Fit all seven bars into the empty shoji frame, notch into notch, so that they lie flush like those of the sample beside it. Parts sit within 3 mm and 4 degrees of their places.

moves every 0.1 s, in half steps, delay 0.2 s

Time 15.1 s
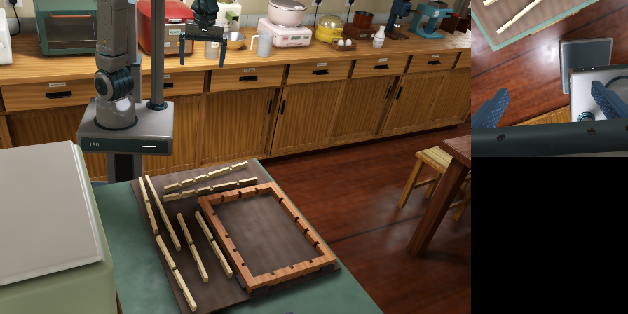C533 R488618555499600500401499488110e412567598

hold
B499500505
B495500518
B490500536
B486499553
R501500504 B484499565
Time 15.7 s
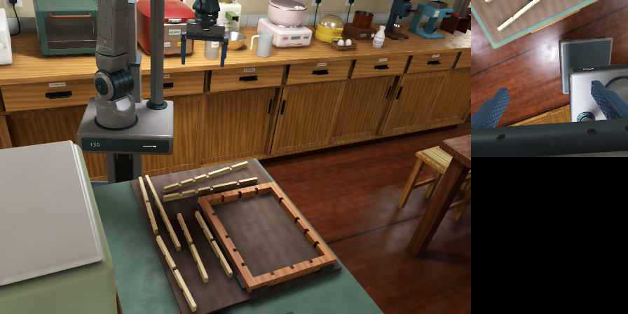C533 R490618558499600500401500485110e412567599

B482499570
R500500502 B482499568
B484499563
B487499552
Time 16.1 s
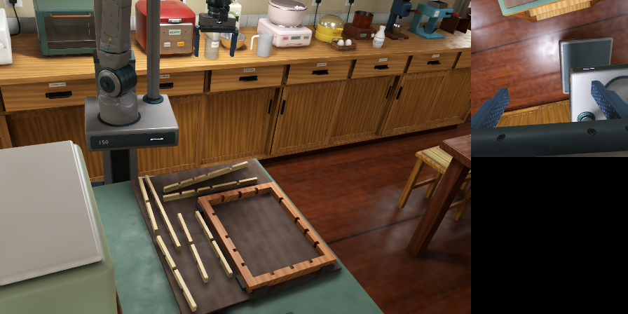C533 R497618582499600500405499468110e413567607

B490499536
R500500498 B495500518
R499500496 B500500509
B506500515
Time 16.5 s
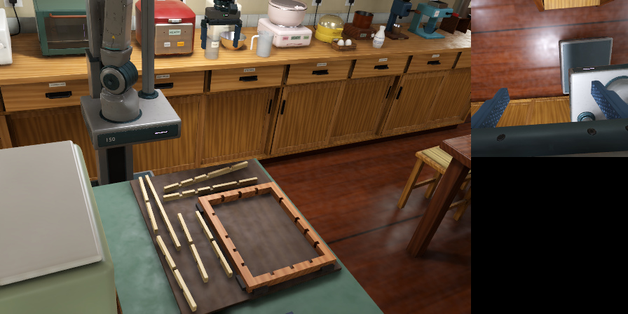C533 R500618599499600500410499455110e414567614

B510500532
B515500549
R500500502 B518501562
B521501570
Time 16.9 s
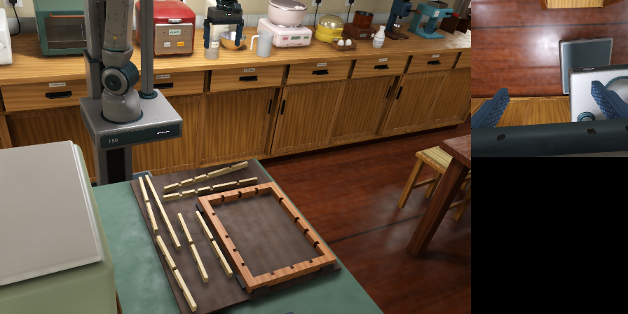C533 R503618603500600500414500450110e415567613

B523501575
B523501576
B523501575
B521501569
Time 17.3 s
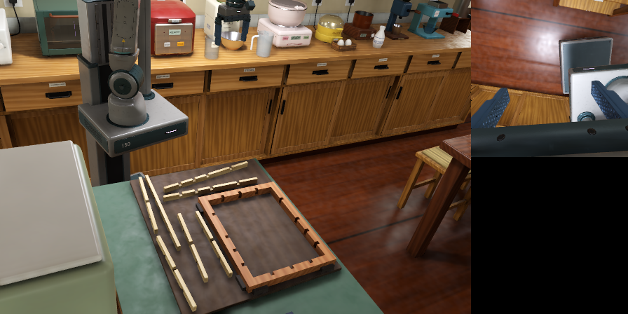C533 R510618617499600500425500434110e422567609

B518501559
B514501547
B509501532
B504500514
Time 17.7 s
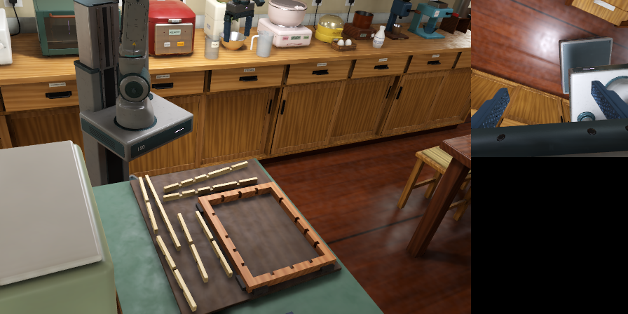C533 R515618629499600500438499422110e430567606

R500498498 B504500496
B508500480
B516500465
R501502496 B523499451
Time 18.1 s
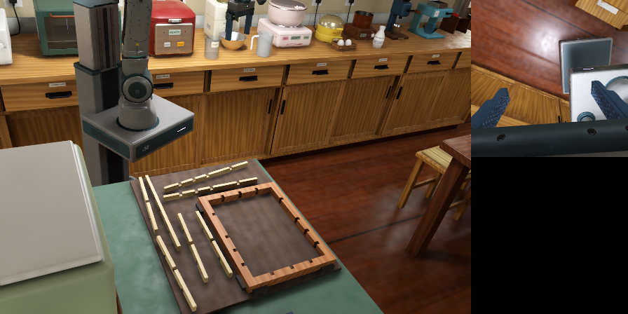C533 R516618632500600500442499419110e433567605

R501500496 B528499439
R501500496 B532498431
B535498427
B536498424
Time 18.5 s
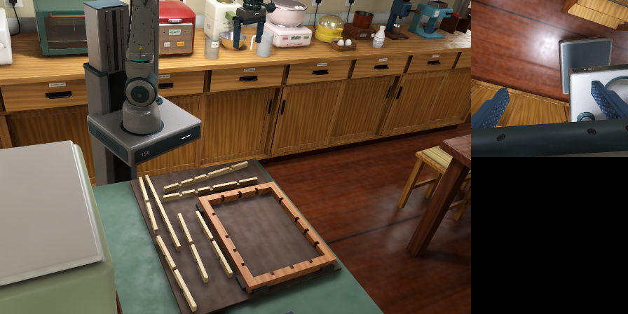C533 R526618610500600500430499428110e438567597

B535498425
B533498429
B530498437
B525499448
